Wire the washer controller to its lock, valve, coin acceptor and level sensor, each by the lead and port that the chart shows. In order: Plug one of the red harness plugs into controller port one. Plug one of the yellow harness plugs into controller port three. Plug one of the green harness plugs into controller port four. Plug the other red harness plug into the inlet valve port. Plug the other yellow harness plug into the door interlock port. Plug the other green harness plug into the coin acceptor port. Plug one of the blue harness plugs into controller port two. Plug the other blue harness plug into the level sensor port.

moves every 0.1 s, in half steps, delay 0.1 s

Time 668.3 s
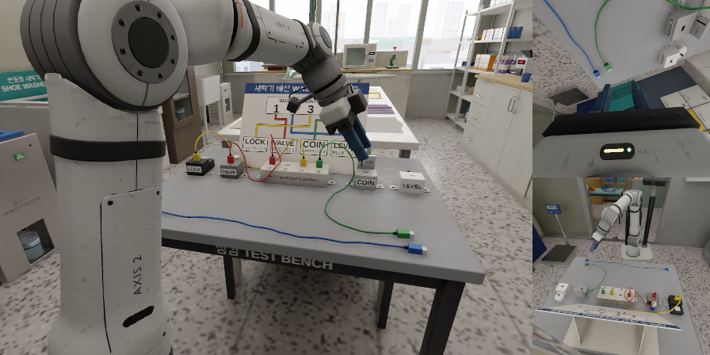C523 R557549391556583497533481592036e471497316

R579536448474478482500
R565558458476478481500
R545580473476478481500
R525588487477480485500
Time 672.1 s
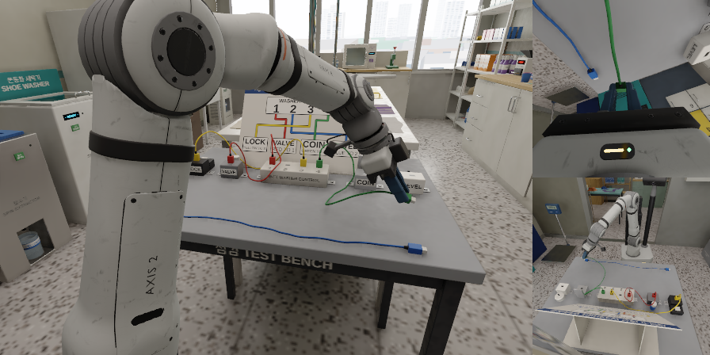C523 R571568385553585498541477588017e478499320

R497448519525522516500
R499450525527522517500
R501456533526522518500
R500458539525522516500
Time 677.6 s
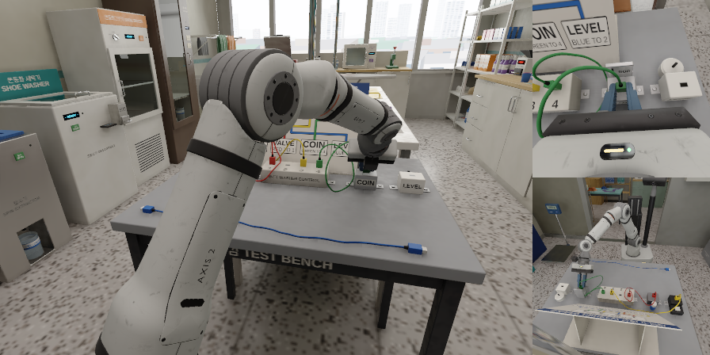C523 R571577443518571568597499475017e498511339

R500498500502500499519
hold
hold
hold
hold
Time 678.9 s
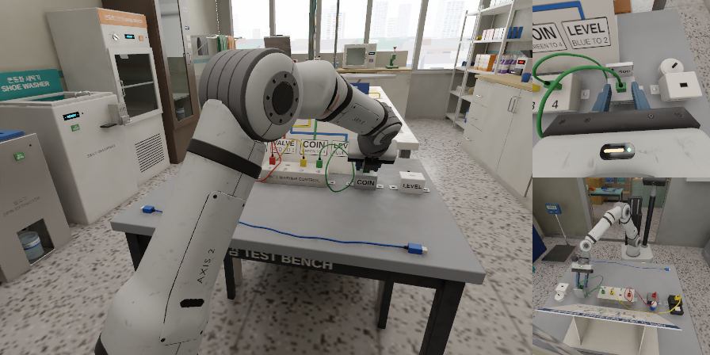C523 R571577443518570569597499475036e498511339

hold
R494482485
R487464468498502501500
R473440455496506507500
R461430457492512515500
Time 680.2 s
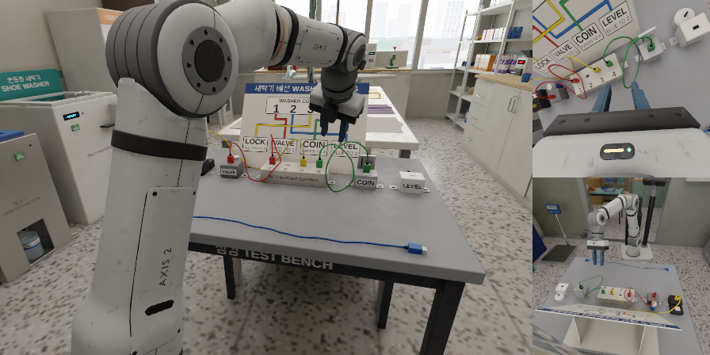C523 R540549429508587549581523446036e480501326

R392500490485522529500
R391502488486522531500
R391502488486522531500
R391502488484522531500
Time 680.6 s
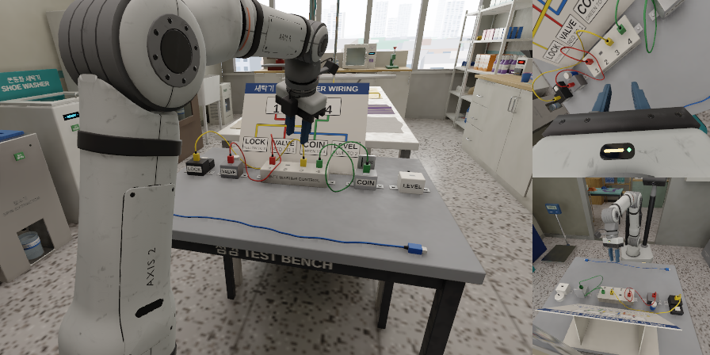C523 R517549426497592539565532431036e473499322

R389500488483522529500
R392500490485522529500
R389500488485522529500
R389500488486522531500
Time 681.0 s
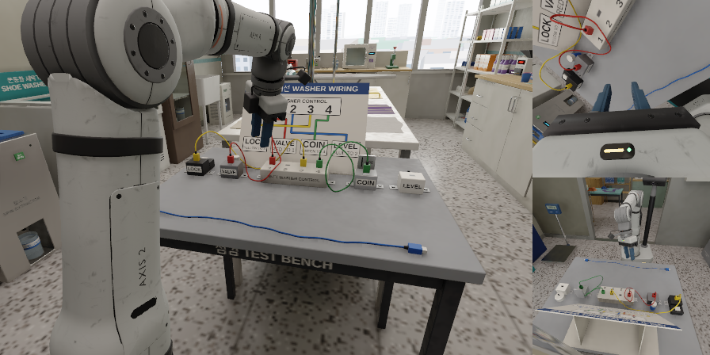C523 R494549423483594530545534417036e468498319

R390500490486522531500
R392498490486522531500
R392498490485522529500
R390498490485522529500
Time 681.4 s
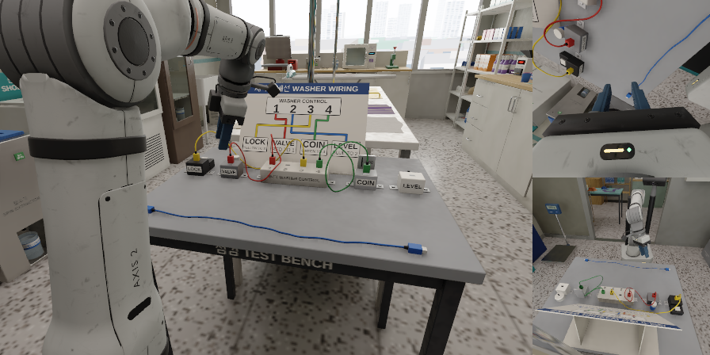C523 R471549420468592523523531408036e465497316

R390496490486524531500
R390498490486524531500
R392504492486522531500
R395512493487522530500
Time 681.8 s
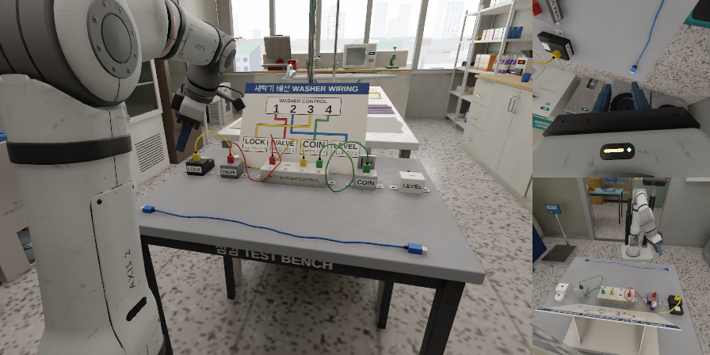C523 R448549417454586520500523403036e462496313

R405534492487522528500
R422558494485522529500
R448580499485524529500
R471588500487522528500
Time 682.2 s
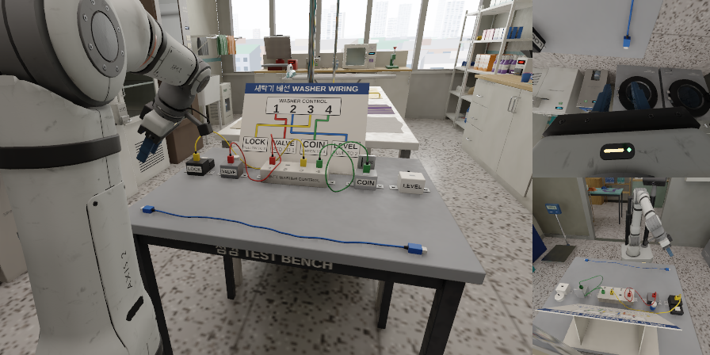C523 R428556415440578520481510402036e461496311

R487580499493514519500
R498562501
R500534500
hold
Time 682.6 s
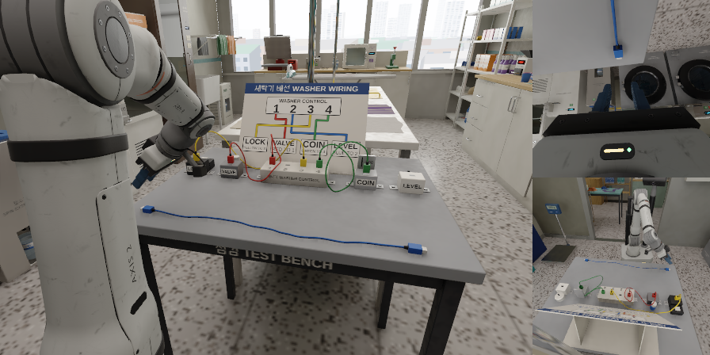C523 R424572415432571521470500405036e461497316

hold
hold
R501518502
R501538502
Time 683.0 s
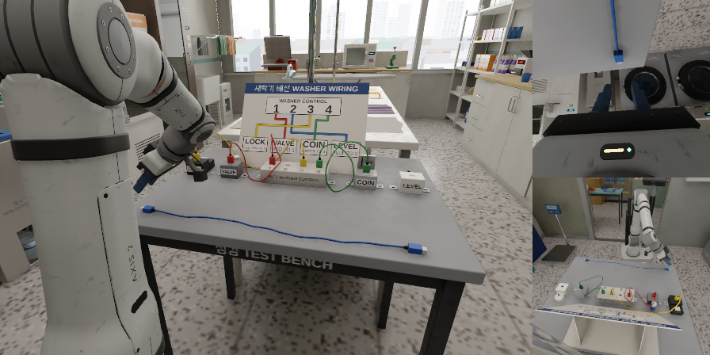C523 R424575415432571522470501405036e461497317

R501554502
R500558500
R500552500
R500538500
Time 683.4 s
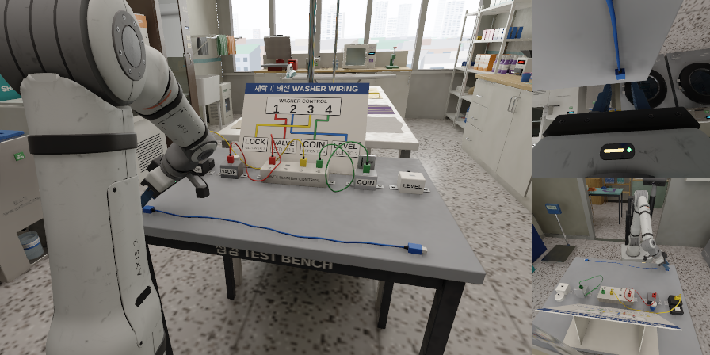C523 R424585415432570521470501404036e461498321

R500524500
R500516500
hold
hold
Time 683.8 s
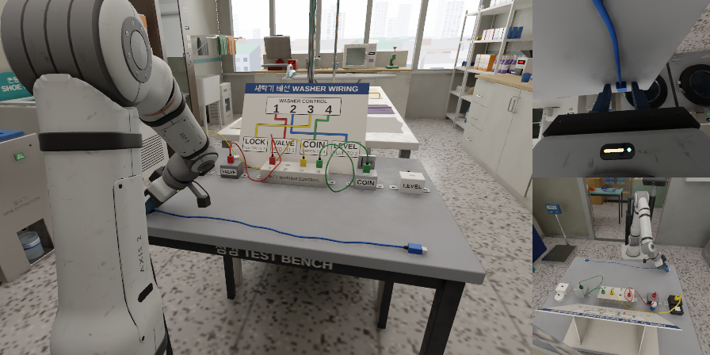C523 R424590415432570522470501405036e461498324

R500502500499498498464
hold
hold
hold
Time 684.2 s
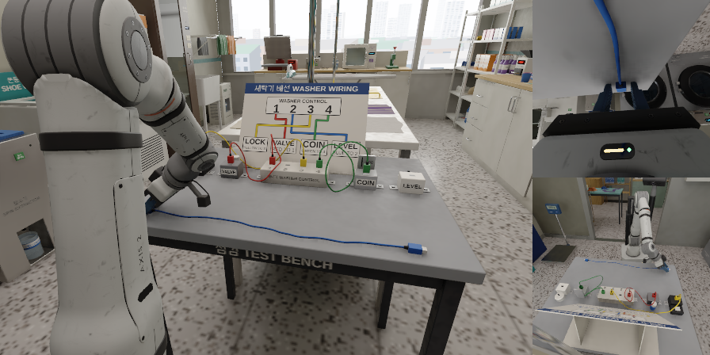C523 R424590415433571521471500404029e461498325

hold
R500502500
hold
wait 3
R502484501501500498500
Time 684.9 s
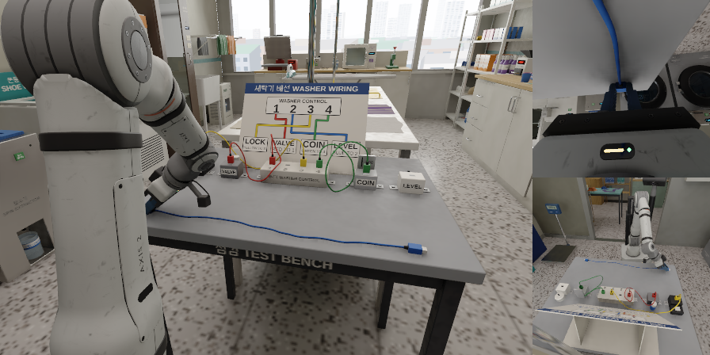C523 R424590415432571521471501404017e461498324

R507462502504496493500
R514440505508488485500
R523430508512480476500
R530426513514476474500
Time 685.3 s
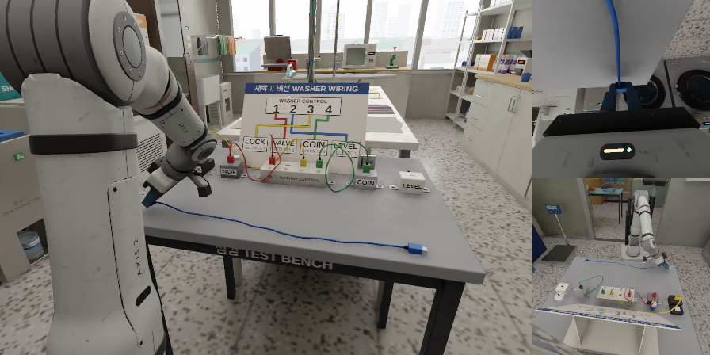C523 R426583415436574521475505403017e461497320

R533426514515476471500
R535428515515478471500
R537428515515478471500
R544432519513478472500
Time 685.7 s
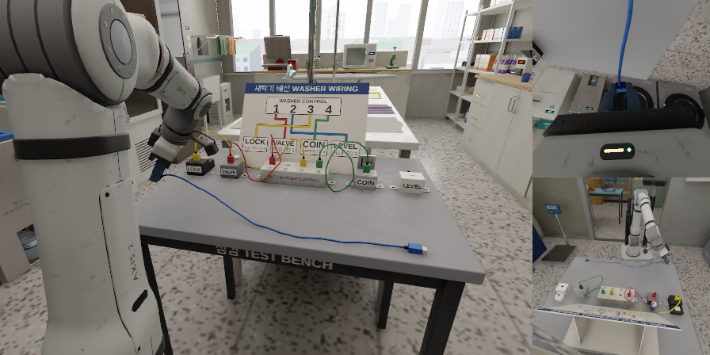C523 R433567418449584520494520402017e461497316

R552436523513476472500
R560448530515476471500
R567458532516476473500
R573472534516478473500
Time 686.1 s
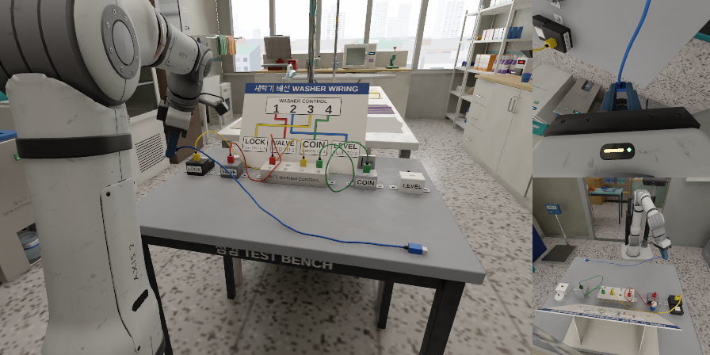C523 R444554423463590522516529406017e461497318

R578482537515478471500
R581492538515478471500
R581498538515478471500
R581500538515478471500
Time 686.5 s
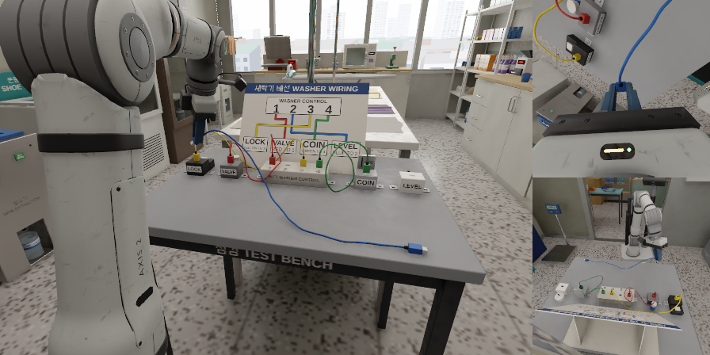C523 R460549432478594527538534414017e463498323

R581500538515478471500
R581500540515478471500
R581500538517476471500
R581498538517476471500
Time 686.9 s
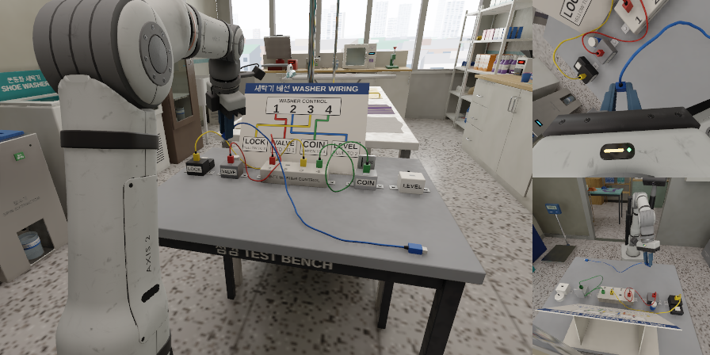C523 R479549441494593536561532428017e466500329

R581498538515478471500
R579498541515478471500
R579498541517478471500
R579504539517478471500
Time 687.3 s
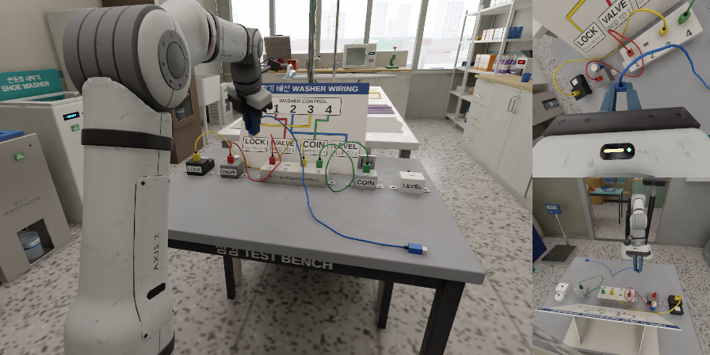C523 R494549449504589545577526442017e469501332

R576512537515478471500
R570528535515478471500
R560544530515478471500
R543558522517478471500
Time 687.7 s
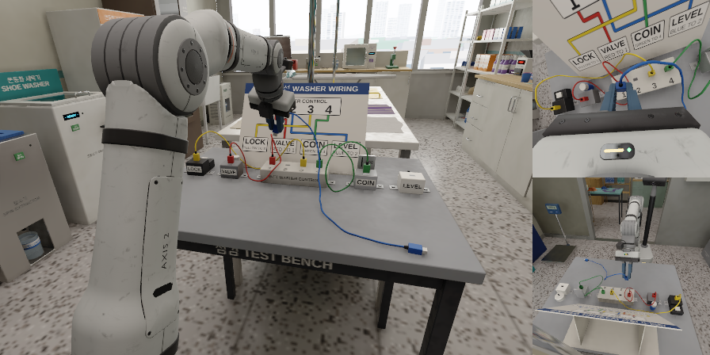C523 R510552458513581557590515458017e473503336

R527568516516480473500
R512562507511486480500
R502550501505492488500
R499526498503496495500
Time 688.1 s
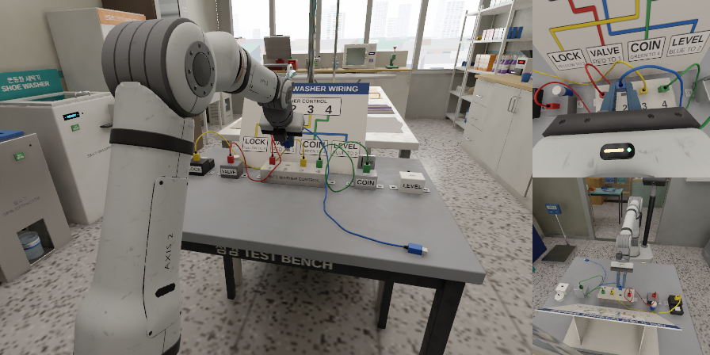C523 R517565462518572567596501473017e474503337

hold
hold
hold
R500512500
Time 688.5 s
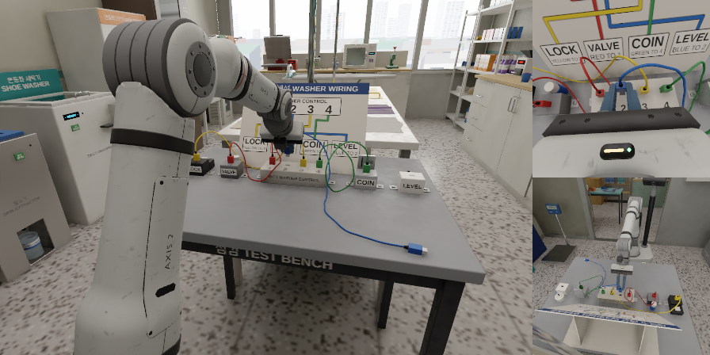C523 R517568461519570569597499474017e474503337

R500524500
R501526502
R500522500
R500516500
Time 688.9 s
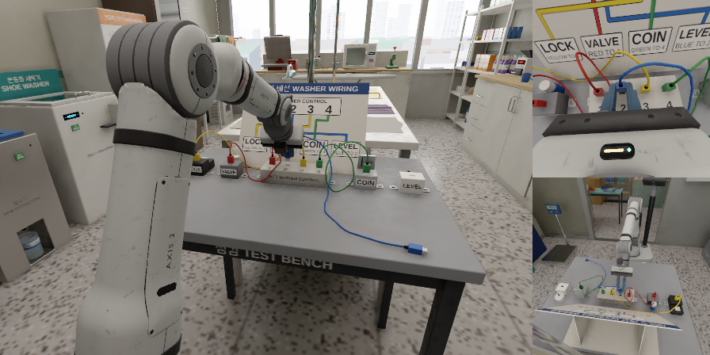C523 R517572462518571568597500474017e475504338

R500514500
R500512500
R499512498
R499512498
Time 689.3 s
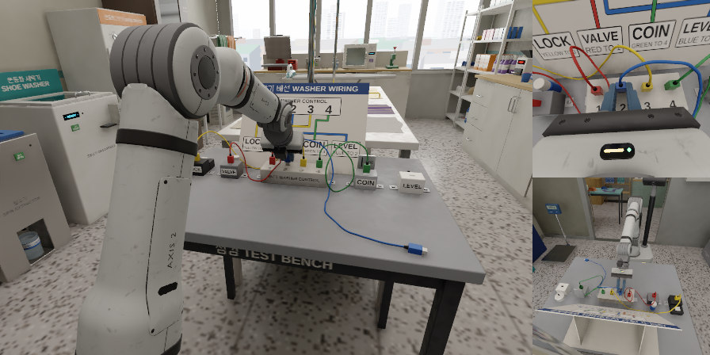C523 R517575462518570569597500474017e475504339

R500516500
R500518500
R500522500
R501522502
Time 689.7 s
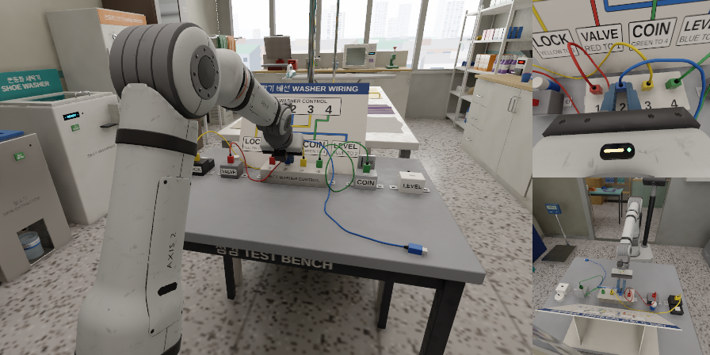C523 R517576461519569569597500474017e475504339

R501524502
hold
hold
R500506500
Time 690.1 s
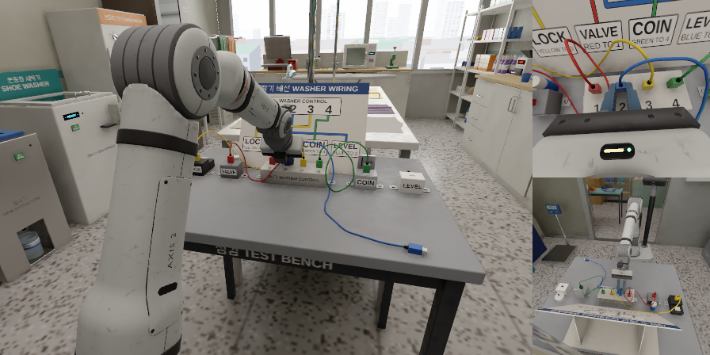C523 R517578461519569570597499474017e475504339

R500498500
hold
hold
hold
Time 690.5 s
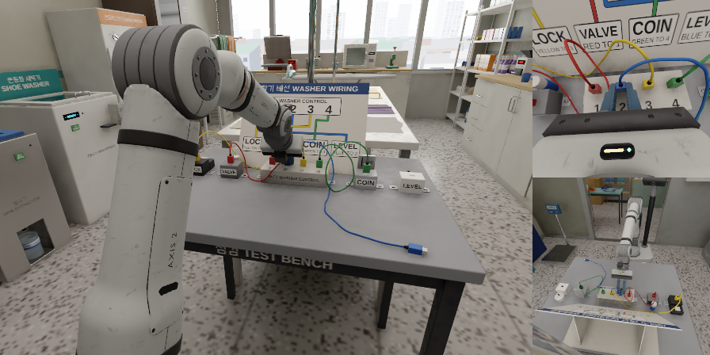C523 R517578462519570569597499474017e475505339

R500498500
R500496500
hold
hold
hold
R501498502500500500519
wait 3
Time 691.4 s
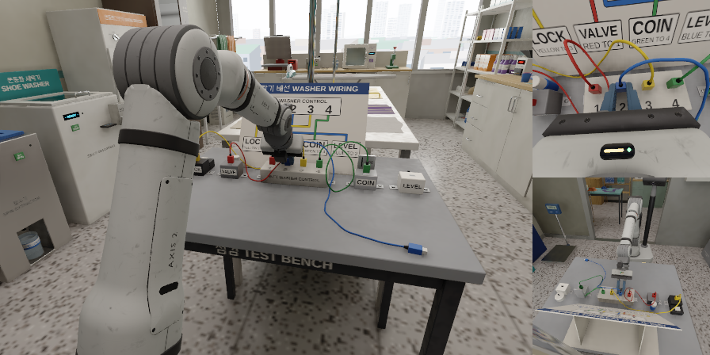C523 R517577462518571568597499474021e475505340

hold
hold
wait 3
R499500498
R499502498
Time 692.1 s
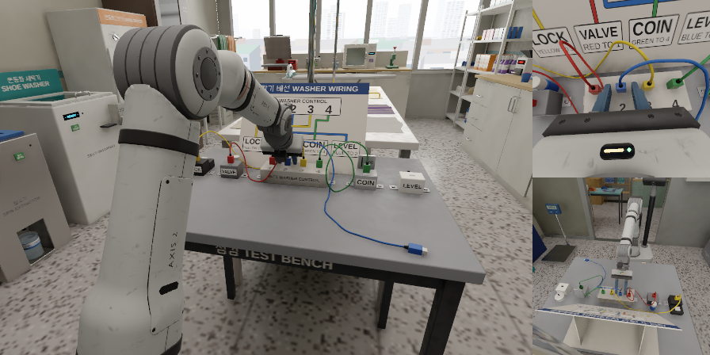C523 R517577462518571568597500474036e475505340

hold
hold
hold
R496484485
